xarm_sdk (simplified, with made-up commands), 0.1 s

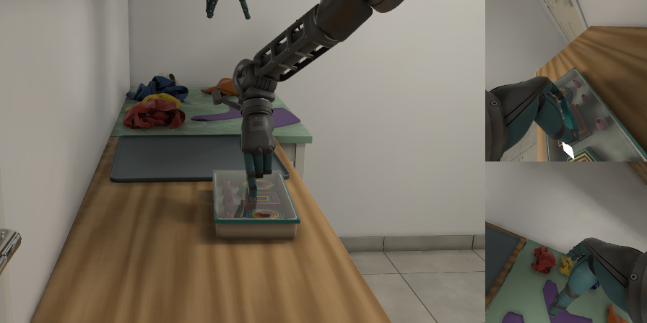R 432 -299 348, 1 1 -100, 100 0 1, 96, tips 15 -12 123, 21 106 124, 4 106 125, -13 107 122. L 237 472 60, -3 0 -100, 22 -98 0, 44, tips 15 -6 124, 16 -84 125, 6 -45 62, -11 -43 56. Base. Camera 71 1656 447, 15 -95 -27, -99 -16 2
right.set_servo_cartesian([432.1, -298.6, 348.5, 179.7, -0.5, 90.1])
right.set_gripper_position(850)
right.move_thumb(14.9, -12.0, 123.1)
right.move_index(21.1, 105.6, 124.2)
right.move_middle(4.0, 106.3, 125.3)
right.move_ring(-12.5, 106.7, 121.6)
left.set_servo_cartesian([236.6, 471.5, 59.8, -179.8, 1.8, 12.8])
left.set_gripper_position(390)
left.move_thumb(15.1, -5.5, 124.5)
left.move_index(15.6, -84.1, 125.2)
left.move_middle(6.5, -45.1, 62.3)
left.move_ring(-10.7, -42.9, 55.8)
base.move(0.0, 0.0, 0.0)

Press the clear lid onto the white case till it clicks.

right.set_servo_cartesian([432.0, -299.0, 349.3, 179.6, -0.4, 90.1])
left.set_servo_cartesian([236.5, 471.5, 60.0, -179.7, 1.9, 12.7])
left.set_gripper_position(258)
left.move_thumb(16.1, -36.5, 120.4)
left.move_index(17.1, -56.6, 121.3)
left.move_middle(6.5, -44.8, 62.5)
left.move_ring(-10.2, -42.5, 56.2)
base.move(0.0, -0.1, 0.0)
